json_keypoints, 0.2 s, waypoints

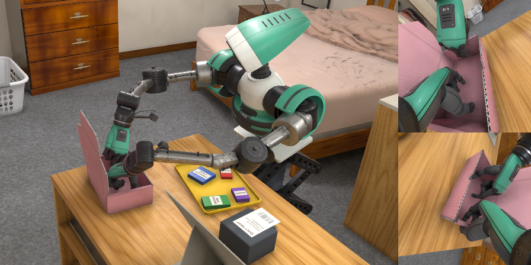R 669 -70 859, 22 -40 -89, 39 87 -30, 0, tips 14 40 123, 17 61 123, 6 50 67, -10 43 56, -22 42 51. L 697 70 838, -2 -2 -100, -29 96 -1, 34, tips 16 -14 124, 15 -82 125, 6 -43 74, -10 -40 66, -22 -40 59. Base. Camera 1216 1119 1717, -53 -69 -49, -82 57 7
{"right": {"points": [642.2, -21.8, 965.9, 664.7, -79.2, 862.5, 672.7, -61.5, 856.4], "thumb": [14.2, 39.9, 122.7], "index": [17.1, 61.0, 122.7], "middle": [6.0, 49.5, 66.7], "ring": [-10.1, 43.3, 55.8], "little": [-22.1, 41.6, 50.7]}, "left": {"points": [699.2, 72.6, 958.0, 688.9, 96.4, 837.7, 704.7, 44.4, 838.3], "thumb": [16.2, -13.5, 124.5], "index": [15.2, -82.3, 125.1], "middle": [6.4, -43.3, 74.0], "ring": [-9.8, -40.2, 65.9], "little": [-21.5, -39.5, 59.2]}, "base": [0.0, 0.0, 0.000]}

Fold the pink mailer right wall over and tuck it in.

{"right": {"points": [649.3, -37.8, 978.0, 667.8, -81.6, 867.4, 676.2, -63.8, 863.6], "thumb": [16.3, 57.0, 116.0], "index": [17.9, 54.9, 120.5], "middle": [6.0, 47.5, 66.0], "ring": [-10.2, 43.5, 55.7], "little": [-21.2, 40.8, 52.3]}, "left": {"points": [702.0, 75.0, 936.7, 689.3, 99.4, 816.5, 706.0, 45.5, 817.1], "thumb": [17.1, -11.5, 124.3], "index": [15.0, -83.5, 125.5], "middle": [6.4, -43.4, 73.0], "ring": [-9.9, -40.2, 64.9], "little": [-21.2, -39.5, 58.8]}, "base": [0.0, -0.1, -0.001]}
